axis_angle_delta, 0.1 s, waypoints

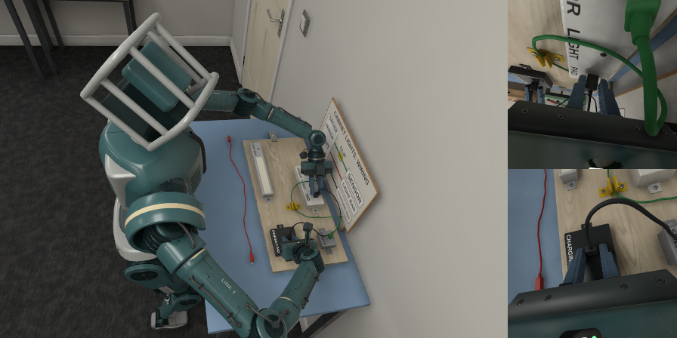R 445 -139 61, 0 69 -72, 100 -1 0, 25. L 601 39 70, 1 -66 -75, 100 0 0, 22. Base. Camera 87 -602 1129, 22 58 -79, 97 -19 13

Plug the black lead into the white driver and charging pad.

right position: 0.0 0.0 0.0; rotation: 0.04 0.80 0.61 0.3; gripper: 3.6
left position: 0.0 0.0 0.1; rotation: -0.96 0.26 -0.07 0.1; gripper: 3.5
base: 0.0 0.0 0.0
